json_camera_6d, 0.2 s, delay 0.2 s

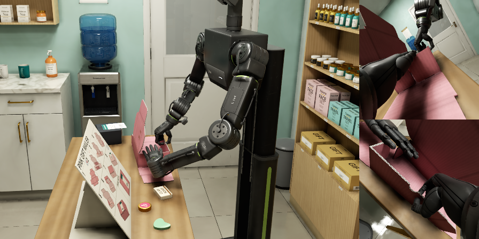R -79 122 1896, 2 95 33, -96 11 -27, 0, tips 16 27 90, 17 39 87, 6 38 53, -9 36 47, -18 35 43. L -96 194 1769, 0 54 84, 26 81 -52, 24, tips 39 -88 64, 23 -121 81, 4 -129 86, -15 -122 82, -34 -101 73. Base. Camera 768, 1 -95 -32
{"right": {"position": [-0.079, 0.122, 1.896], "rotation": [0.290, 0.307, -0.906, -0.957, 0.109, -0.270], "gripper": 0.000, "thumb": [0.016, 0.027, 0.090], "index": [0.017, 0.039, 0.087], "middle": [0.006, 0.038, 0.053], "ring": [-0.009, 0.036, 0.047], "little": [-0.018, 0.035, 0.043]}, "left": {"position": [-0.096, 0.194, 1.769], "rotation": [0.966, -0.218, 0.140, 0.259, 0.813, -0.521], "gripper": 0.024, "thumb": [0.039, -0.088, 0.064], "index": [0.023, -0.121, 0.081], "middle": [0.004, -0.129, 0.086], "ring": [-0.015, -0.122, 0.082], "little": [-0.034, -0.101, 0.073]}, "base": [0.000, 0.000, 0.000]}

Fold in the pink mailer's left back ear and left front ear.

{"right": {"position": [-0.081, 0.132, 1.900], "rotation": [0.288, 0.313, -0.905, -0.957, 0.110, -0.267], "gripper": 0.000, "thumb": [0.016, 0.044, 0.079], "index": [0.020, 0.025, 0.079], "middle": [0.006, 0.038, 0.053], "ring": [-0.009, 0.036, 0.046], "little": [-0.018, 0.034, 0.043]}, "left": {"position": [-0.094, 0.207, 1.776], "rotation": [0.967, -0.206, 0.148, 0.254, 0.807, -0.533], "gripper": 0.027, "thumb": [0.044, -0.085, 0.066], "index": [0.023, -0.121, 0.081], "middle": [0.004, -0.129, 0.086], "ring": [-0.015, -0.122, 0.082], "little": [-0.036, -0.098, 0.077]}, "base": [0.000, 0.000, 0.000]}
